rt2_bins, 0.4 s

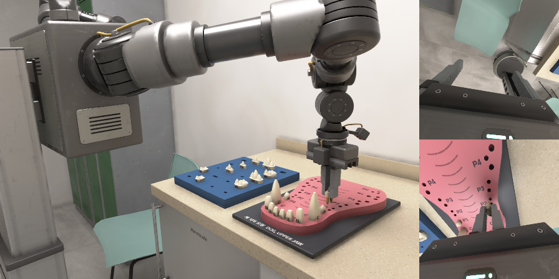R 459 -464 82, 0 1 -100, -17 -99 -1, 12. L 413 457 268, 0 0 -100, 0 -100 0, 110. Base. Camera -233 -853 400, 62 75 -23, 76 -65 -5

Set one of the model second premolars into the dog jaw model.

0 128 125 124 127 128 129 255 128 128 128 128 128 128 0 128 128 128
